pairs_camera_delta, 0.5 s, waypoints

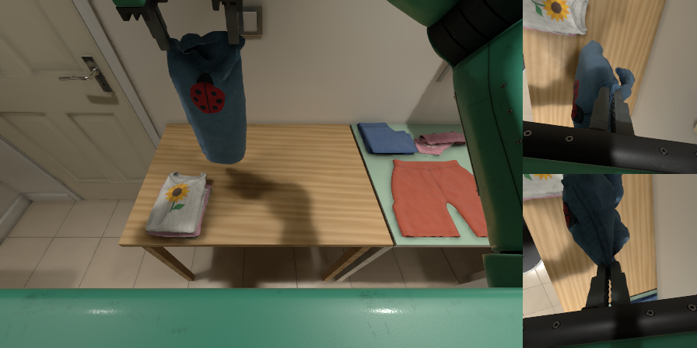R -55 -278 424, -4 40 92, 1 -92 40, 4. L -199 -272 437, 3 39 92, 3 -92 39, 4. Base. Head 0 53. Camera 693, 0 -60 -80

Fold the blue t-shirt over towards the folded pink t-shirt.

R: position x=+2 y=+0 z=+0 rotation rx=-0.2 ry=-0.1 rz=-0.2 grip=-4 | L: position x=+2 y=+0 z=+0 rotation rx=-0.2 ry=+0.0 rz=-0.1 grip=-2 | base forward=+50 left=-97 turn_left=-0.3 | head pan=-0.1 tilt=+0.0
